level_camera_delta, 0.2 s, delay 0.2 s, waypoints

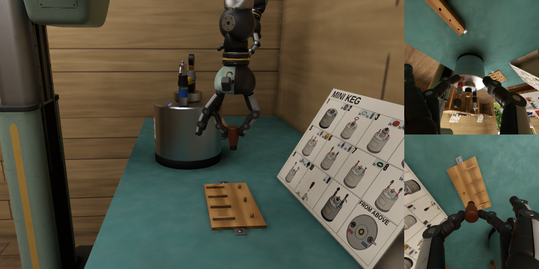R 74 194 721, 0 100 1, -97 0 23, 19, tips 0 -20 144, 23 77 145, 0 17 145, -23 79 145. L 157 41 1297, -29 89 -34, 76 0 -65, 42, tips 0 31 145, 23 -102 129, 0 -29 147, -23 -101 131. Base. Camera 388, 0 28 96, 100 0 0

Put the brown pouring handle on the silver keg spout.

R467439565500504500485t500514495i500500500m500479491r500500500 L500500501501499500501t500501500i500501501r500498498 B501501500
